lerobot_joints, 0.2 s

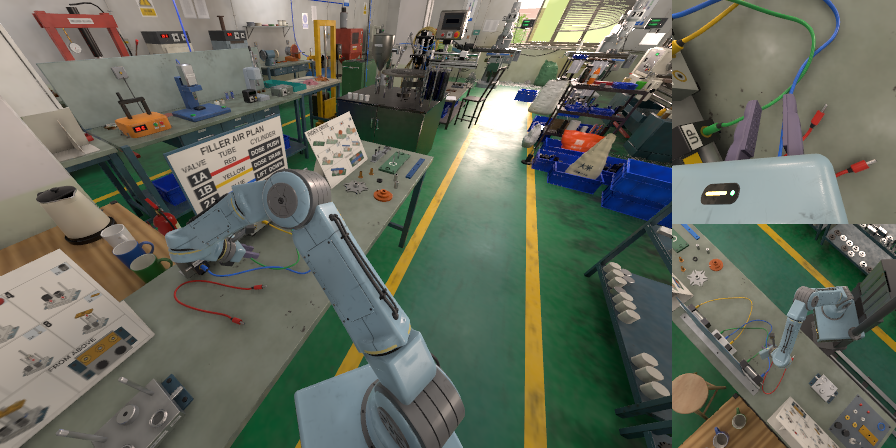R joints -18 47 39 90 -98 106 -69, 536 260 110, 29 -61 -74, -91 -41 -2, 26. Torso joints 496. Camera 20 159 642, 71 -23 -66, -31 -95 0
{"j1.pos": -17.9, "j2.pos": 47.4, "j3.pos": 39.4, "j4.pos": 89.9, "j5.pos": -97.8, "j6.pos": 106.4, "j7.pos": -69.0, "grip.pos": 37, "t1.pos": 496.2}

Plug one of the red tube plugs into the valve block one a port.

{"j1.pos": -20.6, "j2.pos": 49.6, "j3.pos": 40.0, "j4.pos": 85.0, "j5.pos": -93.4, "j6.pos": 115.7, "j7.pos": -63.3, "grip.pos": 37, "t1.pos": 495.5}
